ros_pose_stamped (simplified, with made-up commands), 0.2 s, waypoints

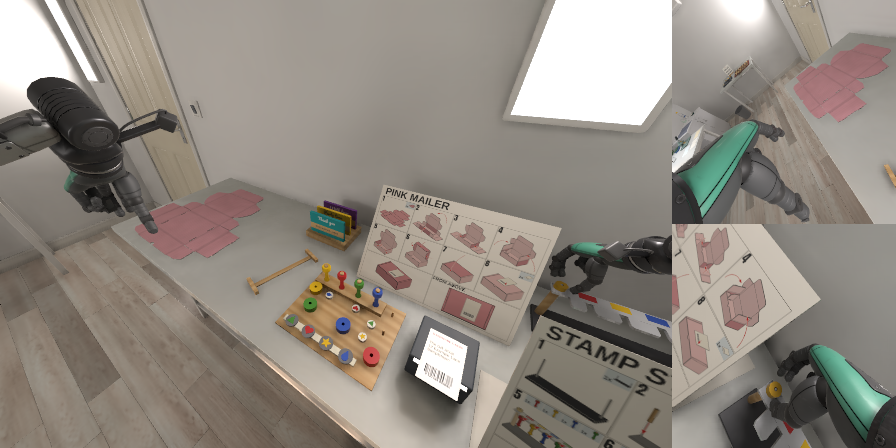R 562 -469 142, 1 1 -100, 99 10 1, 35, tips 15 22 124, 24 72 125, 6 72 125, -10 40 66, -21 39 60. L 427 452 327, 1 0 -100, -42 -91 -1, 96, tips 15 12 123, 24 -106 124, 6 -107 125, -10 -40 66, -21 -39 59. Base. Head 9 31. Camera 120 13 572, 80 13 -58, 15 -99 -1
right_pose: {position: {x: 0.5619, y: -0.4694, z: 0.1419}, orientation: {x: 0.669, y: 0.743, z: 0.005, w: 0.001}}
right_gripper: {position: 0.0350}
right_thumb: {thumb_x: 0.0151, thumb_y: 0.0218, thumb_z: 0.1240}
right_index: {index_x: 0.0237, index_y: 0.0716, index_z: 0.1250}
right_middle: {middle_x: 0.0061, middle_y: 0.0719, middle_z: 0.1249}
right_ring: {ring_x: -0.0096, ring_y: 0.0399, ring_z: 0.0664}
right_little: {little_x: -0.0211, little_y: 0.0393, little_z: 0.0596}
left_pose: {position: {x: 0.4268, y: 0.4517, z: 0.3275}, orientation: {x: -0.977, y: 0.213, z: -0.005, w: 0.002}}
left_gripper: {position: 0.0960}
left_thumb: {thumb_x: 0.0153, thumb_y: 0.0124, thumb_z: 0.1229}
left_index: {index_x: 0.0237, index_y: -0.1062, index_z: 0.1241}
left_middle: {middle_x: 0.0063, middle_y: -0.1067, middle_z: 0.1251}
left_ring: {ring_x: -0.0100, ring_y: -0.0399, ring_z: 0.0660}
left_little: {little_x: -0.0212, little_y: -0.0389, little_z: 0.0593}
base: {forward: 0.0000, left: 0.0000, turn_left: 0.000}
head: {pan: 0.150, tilt: 0.550}

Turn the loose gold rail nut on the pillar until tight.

right_pose: {position: {x: 0.5608, y: -0.4685, z: 0.1336}, orientation: {x: 0.669, y: 0.743, z: 0.005, w: 0.001}}
right_gripper: {position: 0.0348}
right_thumb: {thumb_x: 0.0153, thumb_y: 0.0217, thumb_z: 0.1240}
right_index: {index_x: 0.0237, index_y: 0.0717, index_z: 0.1250}
right_middle: {middle_x: 0.0061, middle_y: 0.0720, middle_z: 0.1249}
right_ring: {ring_x: -0.0096, ring_y: 0.0398, ring_z: 0.0665}
right_little: {little_x: -0.0209, little_y: 0.0393, little_z: 0.0601}
left_thumb: {thumb_x: 0.0162, thumb_y: 0.0123, thumb_z: 0.1228}
left_index: {index_x: 0.0238, index_y: -0.1062, index_z: 0.1242}
left_middle: {middle_x: 0.0055, middle_y: -0.1063, middle_z: 0.1250}
left_ring: {ring_x: -0.0100, ring_y: -0.0399, ring_z: 0.0661}
left_little: {little_x: -0.0210, little_y: -0.0389, little_z: 0.0593}
head: {pan: 0.148, tilt: 0.550}
